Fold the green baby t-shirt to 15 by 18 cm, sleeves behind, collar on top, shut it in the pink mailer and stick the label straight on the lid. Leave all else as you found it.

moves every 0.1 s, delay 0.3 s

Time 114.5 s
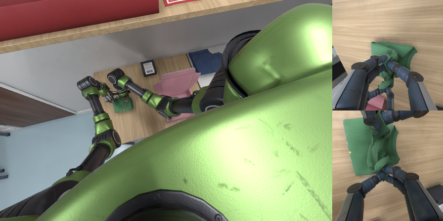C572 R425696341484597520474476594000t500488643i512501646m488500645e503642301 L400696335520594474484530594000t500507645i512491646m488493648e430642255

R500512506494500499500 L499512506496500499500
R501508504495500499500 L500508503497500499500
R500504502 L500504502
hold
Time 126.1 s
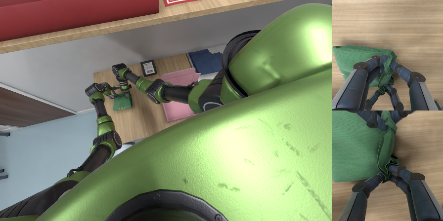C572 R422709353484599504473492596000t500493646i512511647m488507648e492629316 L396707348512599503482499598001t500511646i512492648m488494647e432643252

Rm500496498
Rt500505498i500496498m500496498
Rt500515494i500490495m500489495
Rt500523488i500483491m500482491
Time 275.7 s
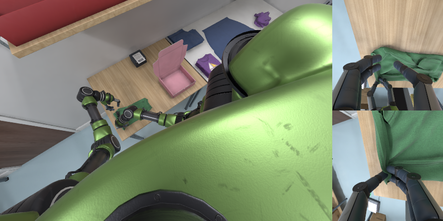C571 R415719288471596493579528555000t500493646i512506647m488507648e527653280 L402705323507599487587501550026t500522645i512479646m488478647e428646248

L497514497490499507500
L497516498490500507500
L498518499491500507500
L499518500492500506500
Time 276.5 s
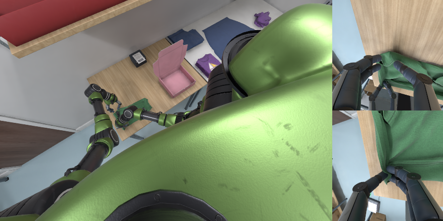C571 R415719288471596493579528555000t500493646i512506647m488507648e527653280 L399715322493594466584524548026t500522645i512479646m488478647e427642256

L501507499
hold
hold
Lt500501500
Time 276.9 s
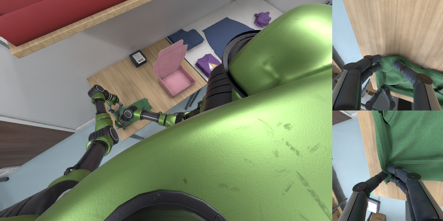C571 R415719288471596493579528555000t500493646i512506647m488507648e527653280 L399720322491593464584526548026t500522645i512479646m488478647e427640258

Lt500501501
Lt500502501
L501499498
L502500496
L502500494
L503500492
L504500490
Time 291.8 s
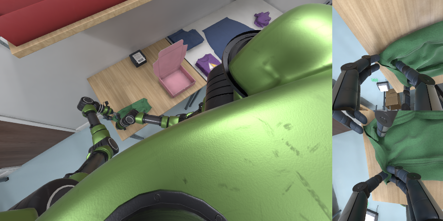C571 R415719288467594506579524556000t500493646i512506647m488507648e531654278 L395719305505598483599498512035t500527645i512475646m488475646e426646245

L498494499500496501500
hold
L500498500
hold
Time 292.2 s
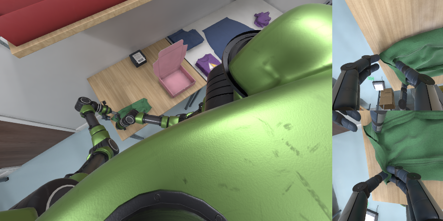C571 R415719288467594506579524556000t500493646i512506647m488507648e531654278 L393716305505598483598499521034t500526645i512475646m488474646e426647244

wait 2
L501498500501499500500
L502497501501497500500
L502496502501495499500
L502494502502493499500
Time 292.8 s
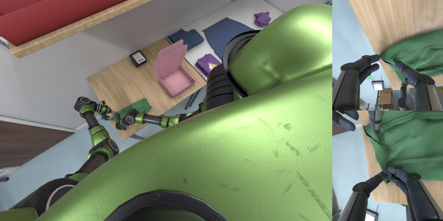C571 R415719288467594506579524556000t500493646i512506647m488507648e531654278 L393715305504598483597499522034t500526645i512475646m488474646e426647243

L502493503503491499500
L502492504503489498500
L502492504503488498500
L502492504503488498500
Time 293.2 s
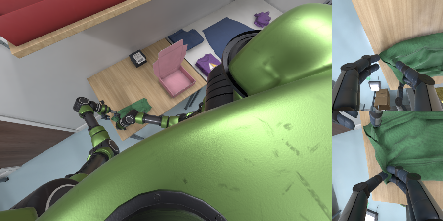C571 R415719288467594506579524556000t500493646i512506647m488507648e531654278 L393714306506599485596498529034t500526645i512475646m488474646e427647243

L503492504503489499500
L503493504503491499500
L502495503502493499500
L502496501502495499500
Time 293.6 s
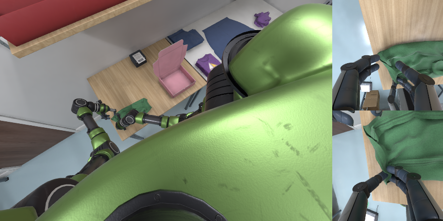C571 R415719288467594506579524556000t500493646i512506647m488507648e531654278 L394711308511599490591495542034t500526645i512475646m488474646e428648240

L501497501
hold
hold
hold
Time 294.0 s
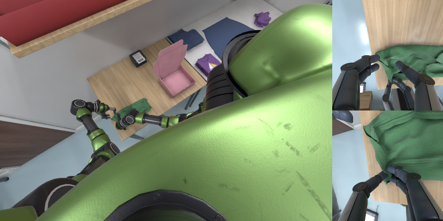C571 R415719288467594506579524556000t500493646i512506647m488507648e531654278 L395710309512599494587492549034t500526645i512475646m488474646e428649239

L500501498
L498502497
L497504495501500501500
L496506494502500502500
L495508493503500502500
L495510493503500502500
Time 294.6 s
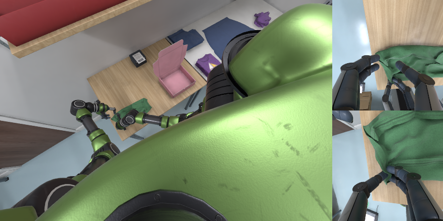C571 R415719288467594506579524556000t500493646i512506647m488507648e531654278 L394710309513599494586492550034t500526645i512475646m488474646e429649238

L496511494503500502500
L497512495503499502500
L498513497
L499514498501500501500
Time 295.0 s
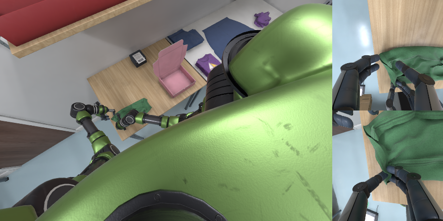C571 R415719288467594506579524556000t500493646i512506647m488507648e531654278 L392713307511599497587492549034t500526645i512475646m488474646e429650236

L500513499
L501511499
L501508499
L501505499
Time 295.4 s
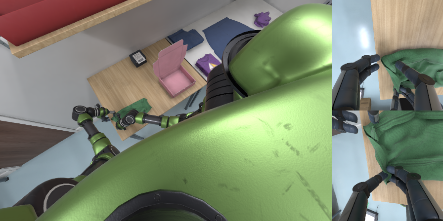C572 R418717289467594507580524555000t500493646i512506647m488507648e534651279 L394714307509600500587492550034t500526645i512475646m488474646e432647236

L501503499
hold
hold
hold
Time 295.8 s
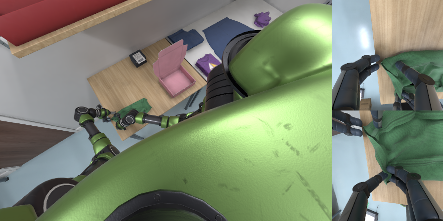C571 R415719288467594506579524556000t500493646i512506647m488507648e531654278 L391721305509600500587492550034t500526645i512475646m488474646e429650235

L501499500t500496500i500504500m500504500
L502499500501500499500t500495500m500505500
L503499501502500498500t500495500i500504500
Lt500495500i500504500m500505500
L503499501502500498500t500495500i500504500m500505500
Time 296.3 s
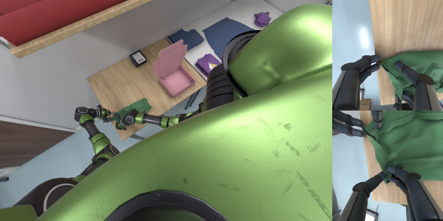C571 R415719288467594506579524556000t500493646i512506647m488507648e531654278 L391722305509600500587492550031t500524646i512477646m488476646e429650235

L503499501502500497500t500495500i500504500m500505500
L503499501502500497500t500495500i500504500m500505500
L503499501502500497500t500495500i500504500m500505500
L503499501502500497500t500495500i500504500m500505500
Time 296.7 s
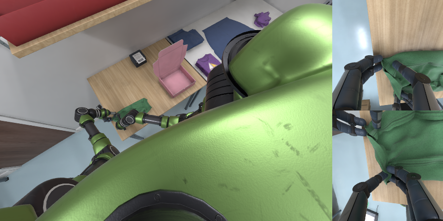C571 R415719288467594506579524556000t500493646i512506647m488507648e531654278 L392722306511599502586489549020t500518646i512481646m488482646e429650235

L503500501502500497500t500495500i500504500m500505500
L503500501502500497500t500495500i500504500m500505500
L504499502502500497500t500494500i500505500m500505500
L504499502t500494500i500505500m500505500
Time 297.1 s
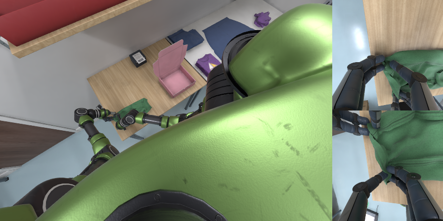C572 R413717290467594507580524555000t500493646i512506647m488507648e529651279 L391719308515599504586484549009t500513646i512486646m488487647e426647237

L504499502502500498500t500494500i500505500m500506500
Lt500493499i500505500m500506499
L502500500t500494499i500506500m500507499
Lt500497498i500507499m500505498
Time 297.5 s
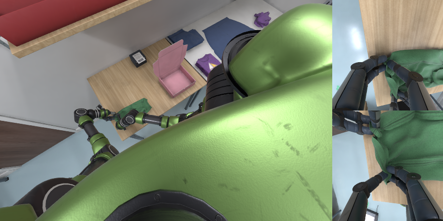C572 R413717290467594507580524555000t500493646i512506647m488507648e529651279 L392719309519598506585481548000t500507646i512491647m488492647e425647237

Lt500498498i500508498m500503498
Lt500490496i500507497m500508497
Lt500480490i500513493m500515493
Lt500472484i500519489m500521489
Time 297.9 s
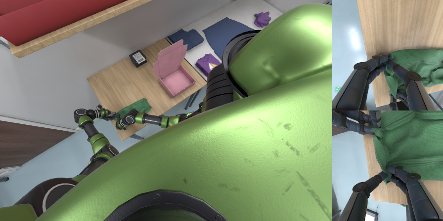C572 R418717289467594507580524555000t500493646i512506647m488507648e534651279 L397719309520598508585479548000t500507647i512493648m488493648e431647237

Lt500471482i500521488m500523488
hold
R501499499 L501498500t500475484i500517491
R501495500500500499500 L502495500499500500500
R502491501501500498500 L503490501t500476485
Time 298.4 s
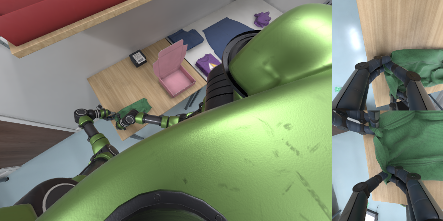C572 R415719288467594507580524555000t500493646i512506647m488507648e531654278 L394721308520598508585479548000t500502645i512498645m488494647e427649236

R504486502501500496500 L505485503499500501500
R505482503502500494500 L507479505498500502500
R507477504502500493500 L510475507497500503500
R509475506502499492500 L511472509497500503500
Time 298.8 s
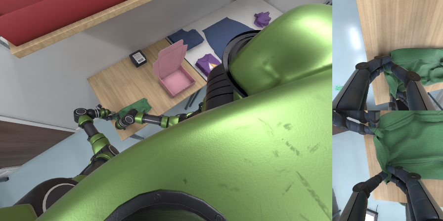C572 R414715290468595507580523555000t500493646i512506647m488507648e529651279 L393717310520598507585480548000t500502645i512499645m488494647e426647237

R511475507502499492500 L513472511497500503500
R513476509502500493500 L515473512
R515477510501500494500 L517475513498500502500
R517478511501500495500 L519476514498500503500
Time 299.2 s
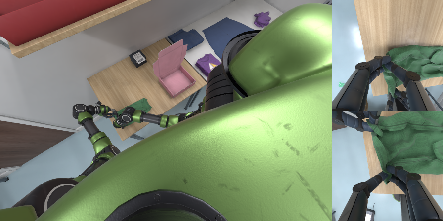C572 R416707292477597509581515556000t500493646i512506647m488507648e529651280 L396708312516599504586484549000t500502645i512499645m488494647e428647237

R519480512501500496500 L521477515498500503500
R520482513501500496500 L523479516498500503500
R521484514500500496500 L524482517498500502500
R521486515500500496500 L524484517498500502500
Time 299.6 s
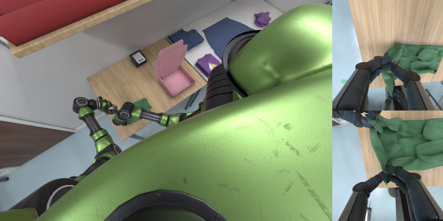C572 R422699295483598510582508557000t500493646i512506647m488507648e529651280 L401699317513599501586488549000t500501645i512499645m488494647e430648238

R521489515 L524486517498500503500
R522491515501500497500 L525488517498500503500
R523492515 L526490518498500503500
R523493515501500498500 L526491518499500503500
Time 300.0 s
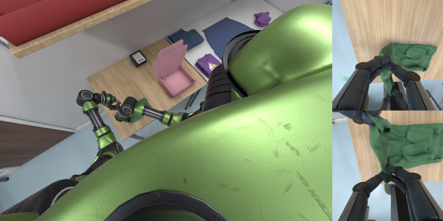C572 R430696299488599511583504556000t500493646i512506647m488507648e533654278 L411696321510600498587492549000t500501645i512499645m488494647e433650239

R521495513500500498500 L524493516499500502500
R518497511500500498500 L521495513499500502500
R514498509 L516497510
R510499506 L511498507
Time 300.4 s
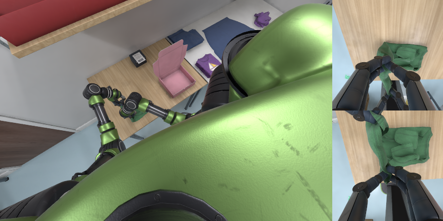C571 R439694305490599511582502557000t500493646i512506647m488507648e537654278 L420693328506600496587497550000t500501645i512499645m488494647e436649243

R506500503501500499500 L506499503
L503500501500500500500
hold
R500499499
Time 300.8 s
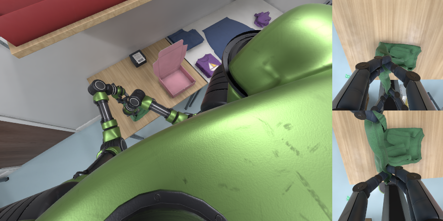C571 R443693308491599511582501557000t500493646i512506647m488507648e540654277 L425692331504600495587499550000t500501645i512499645m488494647e437648245

hold
R501500499
R503501501 L503501501
R505504502501500499500 L505503502
R507506504501500498500 L509506505501500499500
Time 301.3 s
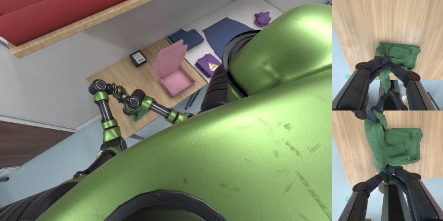C571 R443693308492599512582500557000t500493646i512506647m488507648e540654277 L425692332504600495587499550000t500501645i512499645m488494647e437648245

R509509505502500497500 L511509507502500498500
R511512507502500496500 L513512509503500496500
R512514508503500496500 L514514510503500496500
R512515508503500496500 L514516510503500496500
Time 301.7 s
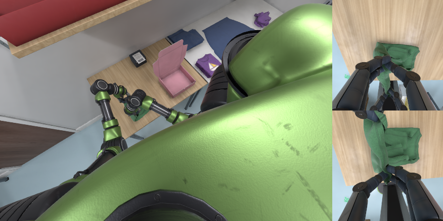C571 R445695309493599512582498557000t500493646i512506647m488507648e540654276 L427693333505600495587498550000t500501645i512499645m488494647e438648246

R512516508503500496500 L514517509503500496500
R512517507504500496500 L513518508504500495500
R511518507504500495500 L512519508504500495500
R510519506504500495500 L511520507504500495500
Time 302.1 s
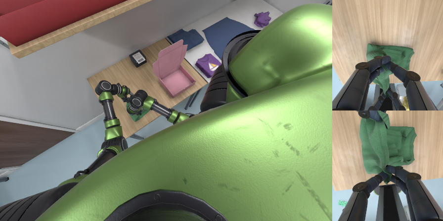C571 R449700312498599516582492557000t500493646i512506647m488507648e541654276 L432699337510600498586492550000t500501645i512499645m488494647e438648247

R509519506503500495500 L510520507504500495500
R509520505503500495500 L510521506504500495500
R508519505503500495500 L509521505504500495500
R507518504503500496500 L507520504503500496500
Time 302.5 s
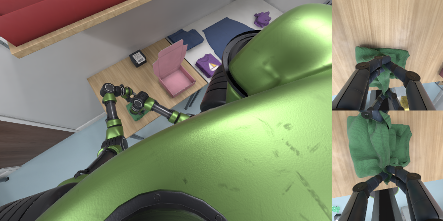C572 R453707315504598520582485556000t500493646i512506647m488507648e542654275 L436706340516599502586485549000t500501645i512499645m488494647e438648247

R505515503503500497500 L506517503503500497500
R504511502502500498500 L504513502502500498500
R503508501502500498500 L503509501502500498500
hold
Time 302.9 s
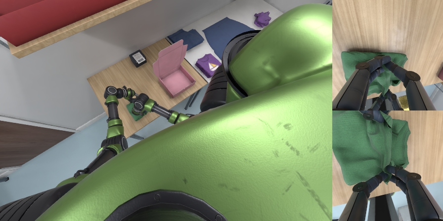C571 R455713317509597523580479556000t500493646i512506647m488507648e542654276 L439713342521598506585479549000t500501645i512499645m488494647e438647249

hold
R500500499
hold
hold
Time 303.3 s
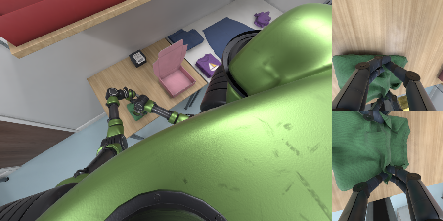C571 R457716318512596525580476555000t500493646i512506647m488507648e542654276 L440717343524597508584475548000t500501645i512499645m488494647e438647250

R501500500 L501500500
R502500500501500499500 L502500501501500498500
R504500501502500497500 L503501502502500497500
R505501502503500496500 L504501502503500496500
R506501503503500495500 L505501502504500496500
R505501503503500495500 L505501502503500496500
